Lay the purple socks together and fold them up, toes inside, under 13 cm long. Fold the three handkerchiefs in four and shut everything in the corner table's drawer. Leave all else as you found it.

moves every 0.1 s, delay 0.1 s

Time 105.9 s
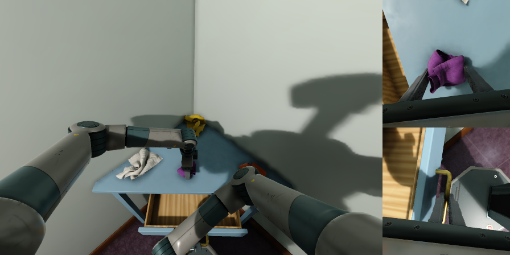C548 R502723277532593517498519402012e548634307 L496698356500600500503500600084e420602333 E500549

hold
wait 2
R499501489
R499501486
R499501482
R499501482
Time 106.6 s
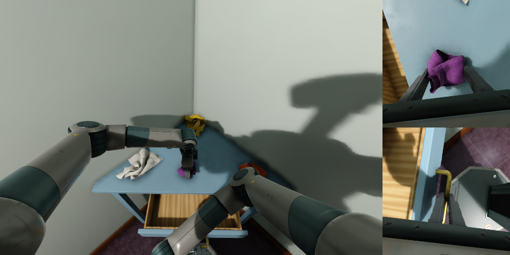C548 R501723275532593517498519402012e548634306 L496698356500600500503500600084e420602333 E500549

R499501484
hold
hold
hold
hold
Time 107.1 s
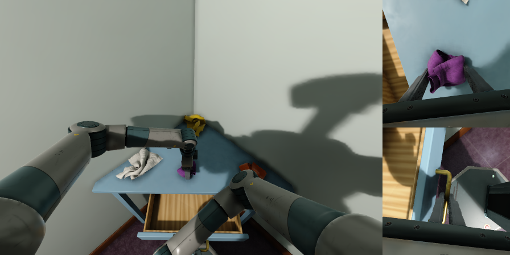C548 R501723273532593517498519402012e547635305 L496698356500600500503500600084e420602333 E500549

R499501489
R499501486
R499501483
R499501482
hold
hold
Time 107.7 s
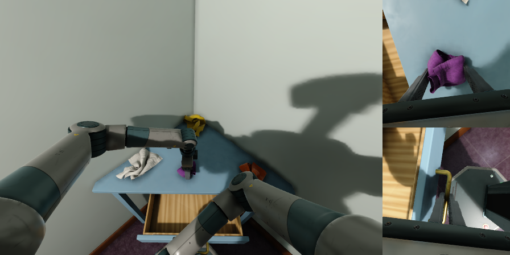C548 R501723270532593517498519402012e547636304 L496698356500600500503500600084e420602333 E500549

hold
hold
hold
R499501494498501501510
R499501495498501501514
R500499501
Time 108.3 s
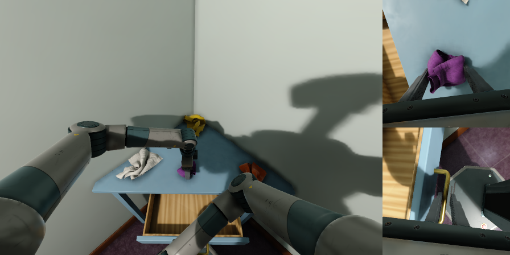C548 R501723269532593516498517402026e547637304 L496698356500600500503500600084e420602334 E500549

R500497504
R498493502
R496488499
R492479495
R489472493
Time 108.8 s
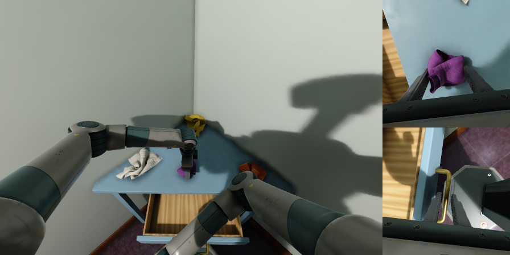C548 R500720269531594515497517401026e546636305 L496698356500600500503500600084e420602334 E500549

R486464492e482490508
R485460492e475482515
R488459493e475480516
R491460495e479482515
R498463498500499500500e486480518
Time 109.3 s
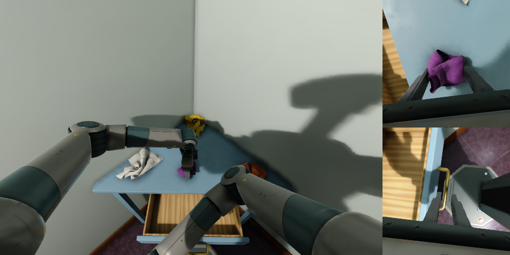C548 R495704267531594515497517401026e539631309 L496698356500600500503500600084e420602334 E500549

R504464501499498501504e492475523
R513466505498497502500e504473528
R520466508496496503508e516472531
R527467512495494504500e522463538
R533467515494493505503e530458541
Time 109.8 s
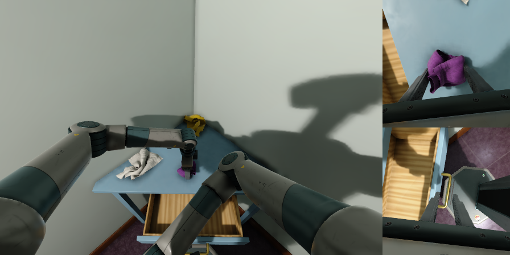C548 R499692269527595513501514401034e540621319 L496698356500600500503500600084e420602334 E500549

R537469518494492505500e539456540
R539471519494492505503e549459536
R539473520494491505500
R539476520495491505500
R539478523496490505500
